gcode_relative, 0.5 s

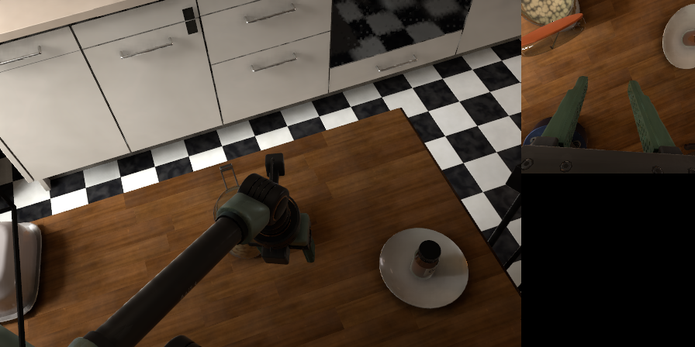R 270 -27 1159, 20 -2 -98, 32 -95 8, 50. Camera -27 -192 1888, 46 31 -83, 45 -89 -8

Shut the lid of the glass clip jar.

G91 G1 X-16.9 Y21.6 Z6.2 A0.1 B-1.3 C4.3 S50.4
